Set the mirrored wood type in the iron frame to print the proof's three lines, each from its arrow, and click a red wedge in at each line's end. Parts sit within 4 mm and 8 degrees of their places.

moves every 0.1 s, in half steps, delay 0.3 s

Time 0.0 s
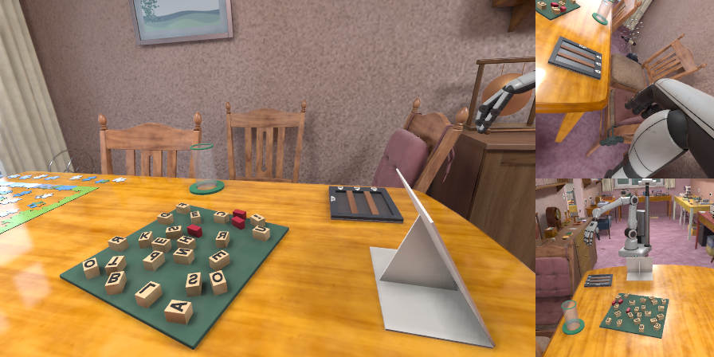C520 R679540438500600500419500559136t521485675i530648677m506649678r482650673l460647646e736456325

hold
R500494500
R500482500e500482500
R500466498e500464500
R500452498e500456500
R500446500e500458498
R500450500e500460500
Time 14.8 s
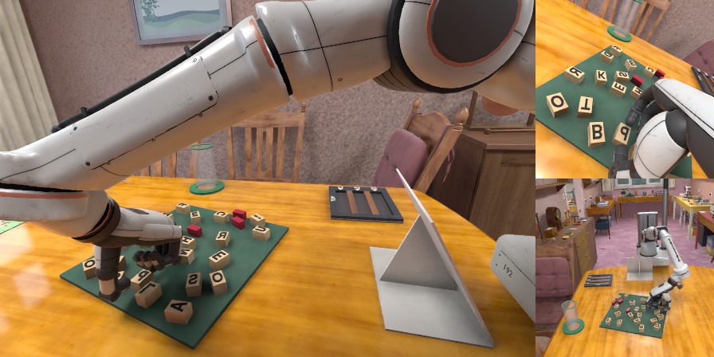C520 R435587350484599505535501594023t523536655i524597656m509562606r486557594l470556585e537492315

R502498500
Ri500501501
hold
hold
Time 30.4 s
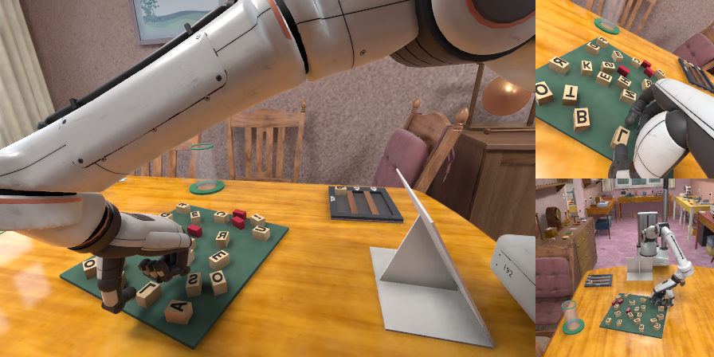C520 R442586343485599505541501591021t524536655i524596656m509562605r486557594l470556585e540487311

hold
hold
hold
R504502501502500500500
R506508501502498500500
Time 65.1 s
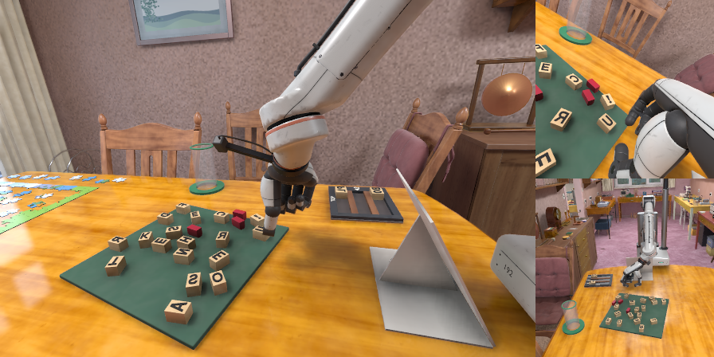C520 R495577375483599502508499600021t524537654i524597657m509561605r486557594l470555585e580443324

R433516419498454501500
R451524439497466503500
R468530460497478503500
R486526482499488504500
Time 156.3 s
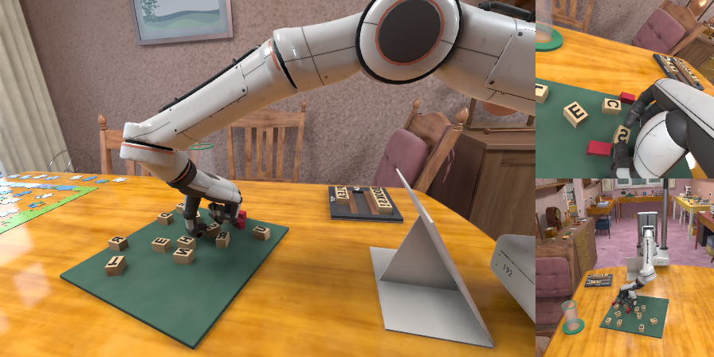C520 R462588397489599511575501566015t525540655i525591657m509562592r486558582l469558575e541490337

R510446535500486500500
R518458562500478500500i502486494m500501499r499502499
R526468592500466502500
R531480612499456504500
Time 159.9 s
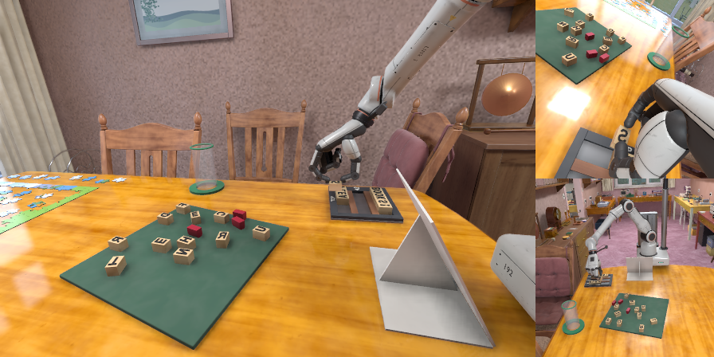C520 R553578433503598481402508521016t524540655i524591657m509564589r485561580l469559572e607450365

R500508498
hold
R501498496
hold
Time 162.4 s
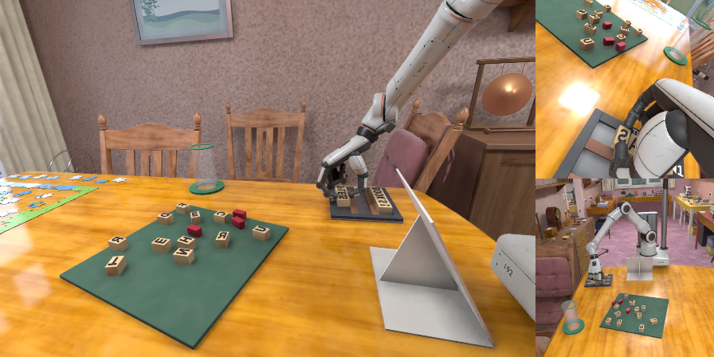C520 R554587432505598480402509518016t524540655i524591657m509564589r485561580l469559572e606453370

R506508499502500511500
R504506499i502487494
hold
hold
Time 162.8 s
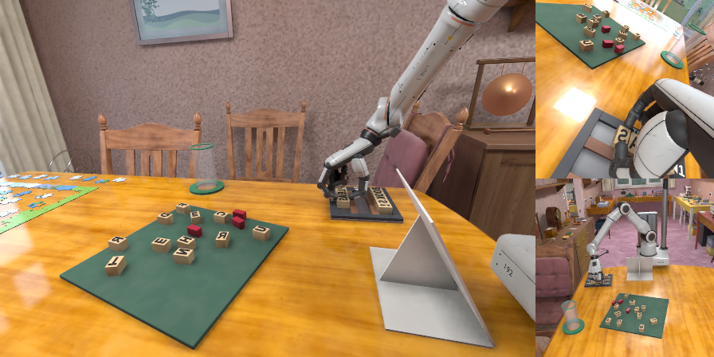C520 R555589432498598482402502518016t524540655i524591657m509564589r485561580l469559572e608454372

Rt500508497i501493498
Rt501500500i500499500
Rt500499500i500501500
R500500498t500498500i500502500
Rt499497500i499503500
R500496498t499496500i499503500
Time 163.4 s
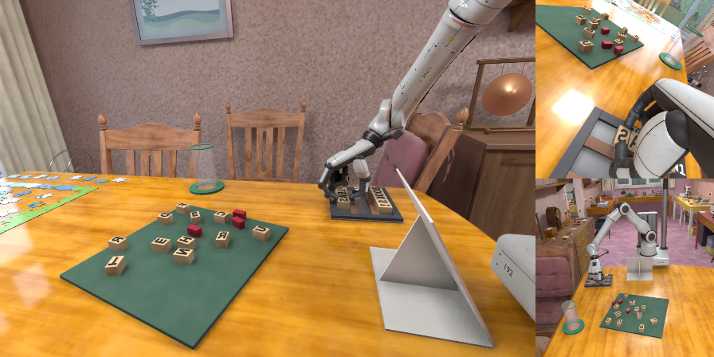C520 R555589432497598482402501518016t525540655i524591657m509564589r485561580l469559572e608455372

R500486498i500504500m500499505r500498503l501498503
R497474497t500499500m500498510r501496505l501496504
R482460490m500497511r500497509l501498507
R461454483m499500509r500499507l500499505
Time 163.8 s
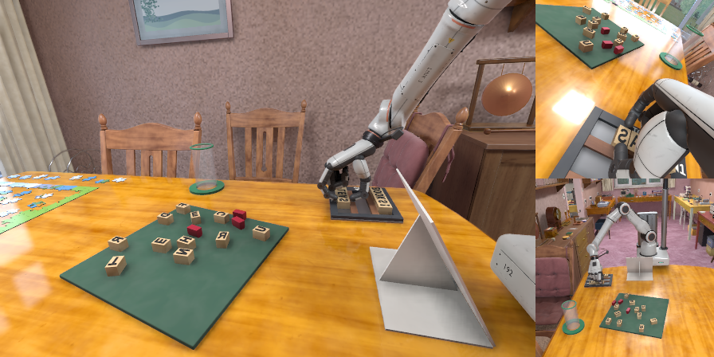C520 R555589432498598482402501518022t524536655i524595657m509563590r485560581l469559573e608454371

R433460472500502500500t500501499m499500506r500499505
R409472460m500501504r500500503l501500502
R390486452500502500500m500500503r500500503l501500502
R380492449502504500500r500500503l501500502
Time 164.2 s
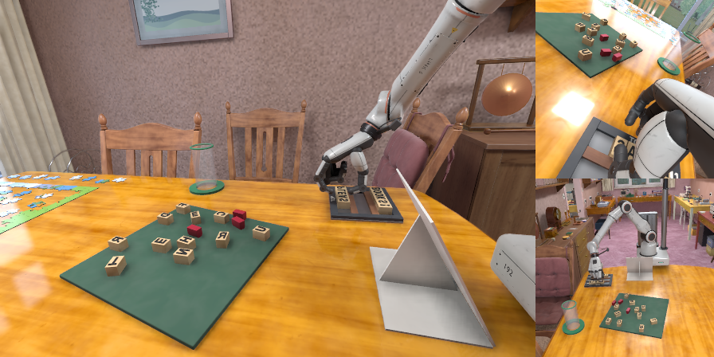C520 R549581430498598482402501518022t524536655i524597657m509561602r486557589l469556580e606450365

R375496448l500500503
R377494447501504502500
R375496446
R375494448501504504500
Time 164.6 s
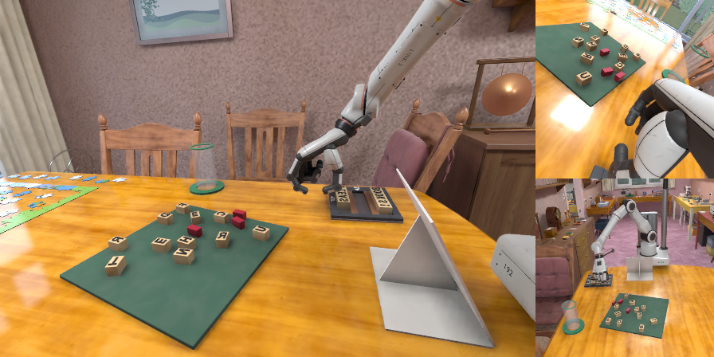C520 R521578419498598482402502521021t524537654i524597657m509562605r486557593l470556583e596449360

R375496448
R376496449501504502500
R375498448501504502500
R376498449
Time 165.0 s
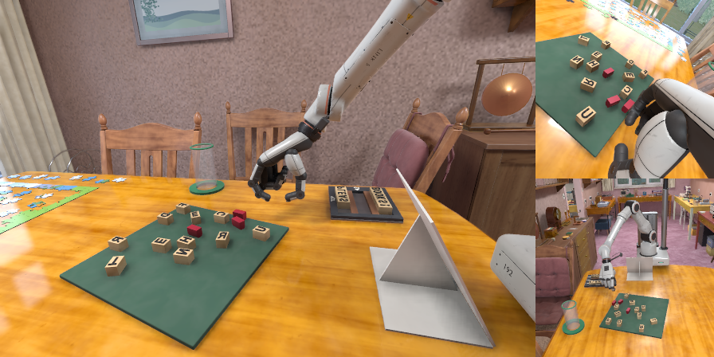C520 R498578409497598482403502523021t524537654i524597657m509562605r486557593l469556584e585452356

R375496448503504505500
R375496448
R376498451501504504500
R380504451501504504500
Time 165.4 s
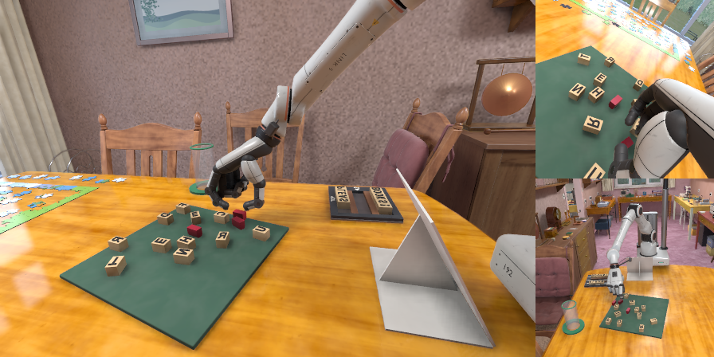C520 R471578397497598482403502524021t524537654i524597657m509562605r486557593l469556584e572458352

R393514457
R416526466
R443536479501502502500
R470540489
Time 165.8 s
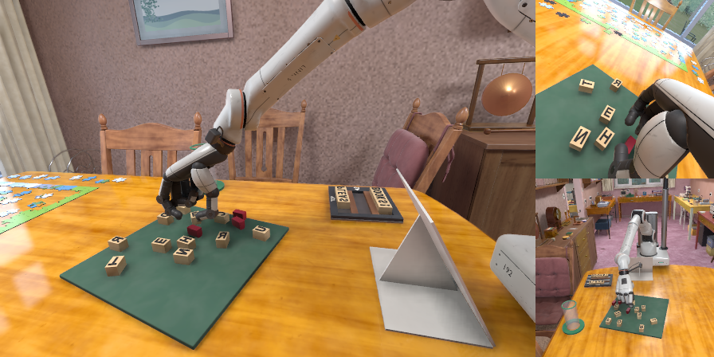C520 R444578386497598483404501527021t524537654i524597657m509562605r486557593l469556584e558469349

R490532498501502504500
R500522502
R501510502
hold
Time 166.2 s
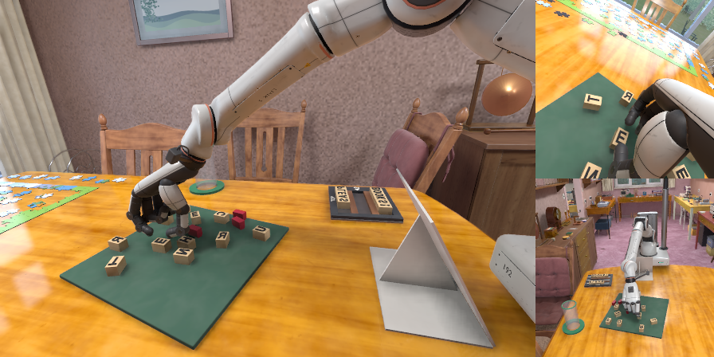C520 R433586382496599483404501527021t524537654i524597657m509562605r486557593l469556584e552477349

R502500500
hold
hold
hold
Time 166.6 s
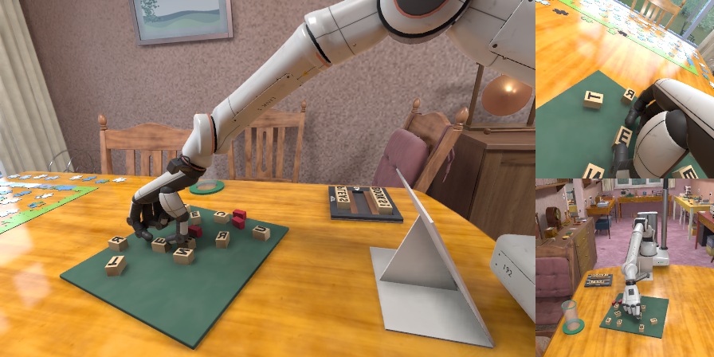C520 R433588382495598483404500528021t524537654i524597657m509562605r486557593l469556584e552478349

hold
R504496501
hold
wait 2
R502498500500502500500t500503500i500497499
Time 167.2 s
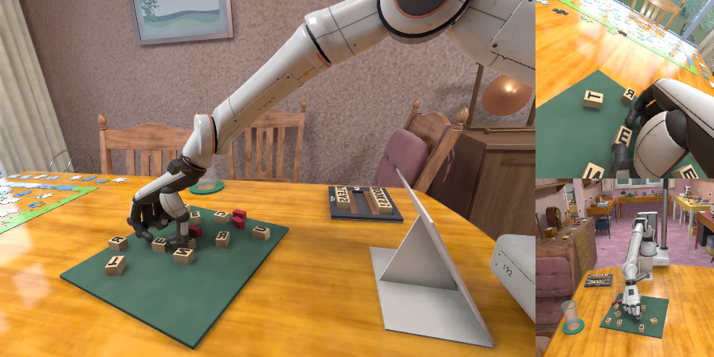C520 R433589382495598483404500528021t524537654i524597657m509562605r486557593l469556584e552478349

R502498500500504498500t500505500i500494499
Ri500495500
R502496499500500500500i500495500
R502498499t500497500i500499500
R502496499t500503498i501495497m500500498r500501498l501500499
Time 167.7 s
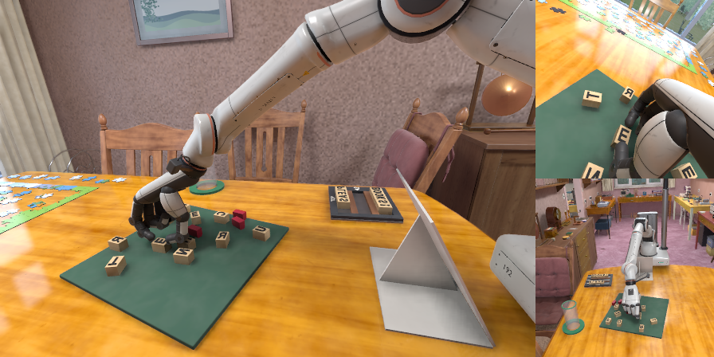C520 R433588382495599484405501530015t524540654i524593656m509562605r486557593l469556584e552478349

R502486500t501509497i502491496m500500495r500500496l501501496
R502472500t501511497i502489496r500500496
R505454503500502500500m500500495r500500496l501501496
R512442511500506500500t501513495i502488495m500500496r500500496l500501497
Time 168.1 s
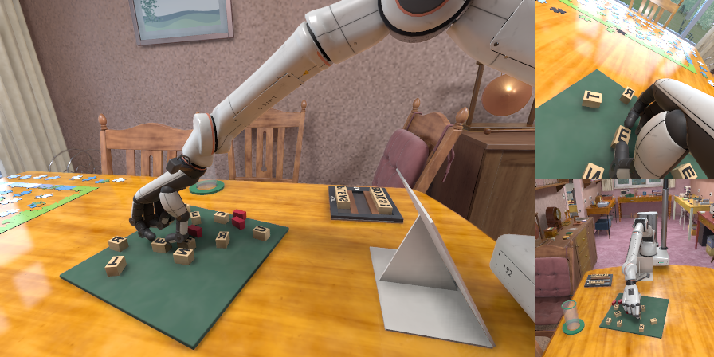C520 R433588382495599483404501529015t524540654i525591656m509562603r486557591l470556583e552477349

R523442526500516500500t501514495i502487495m500500496r500501496l500501497
R536454541499526498500m500500496r500501496l500501497
R549468555499534498500t501515494i502486494m500500496r500501496l500501497
R555480562499540498500m500501496l500501497
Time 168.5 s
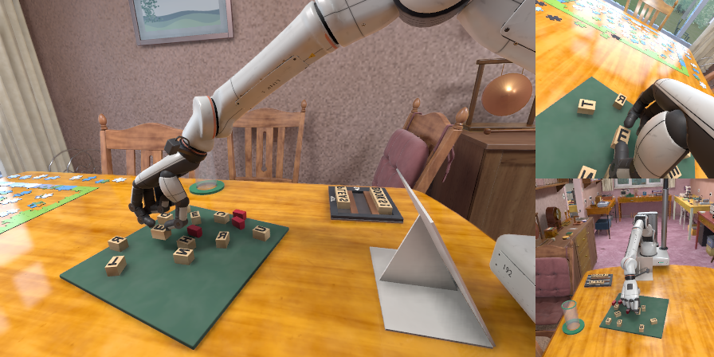C520 R436577385494598484406500535015t524540655i525591656m509562597r486557586l470558578e556470347

R556490560500540498500t502516493i503485493m500501497r499501497l500501497
R554494558500538498500m500501497r499502498
R552496551500536498500
R551496547500534498500m500501498r500502498
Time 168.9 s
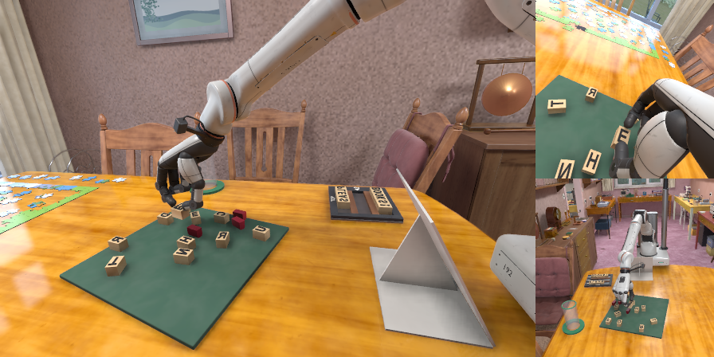C520 R446572398490598484420501560015t524540655i525591657m509563592r486558582l469559574e563463347

R549496544500536498500
R553498545499538498500
R556498544499538498500
R560498543501540496500
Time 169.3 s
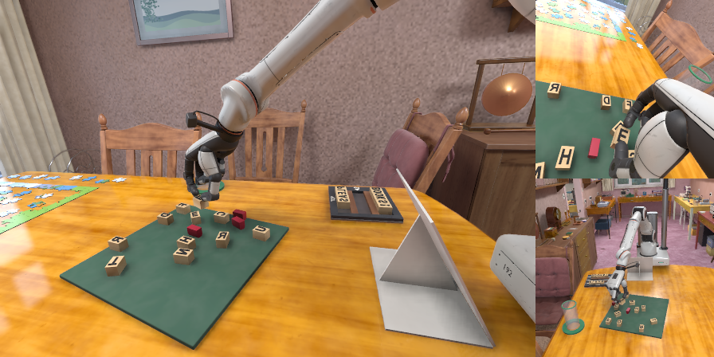C520 R458571410486598487441503581016t524540655i526591657m509564589r486560580l469559573e568459348

R568498543501546496500
R576498542499554498500
R591500542499564498500
R604500537499572498500
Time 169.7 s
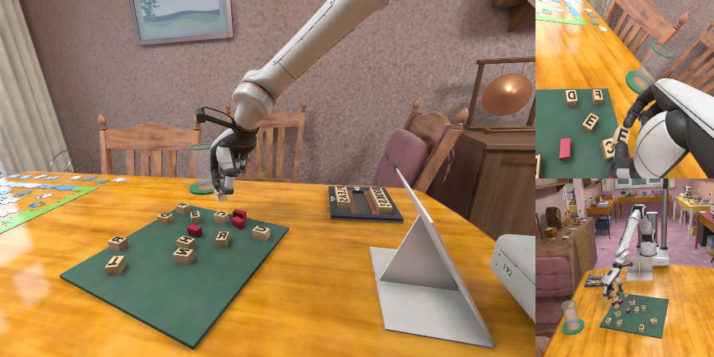C520 R471571419483598490470504595016t524540655i526591657m509564589r486560580l469559573e571456347

R618502530499582498500
R626502521499588498500
R635504511499594498500
R640504500499596498500
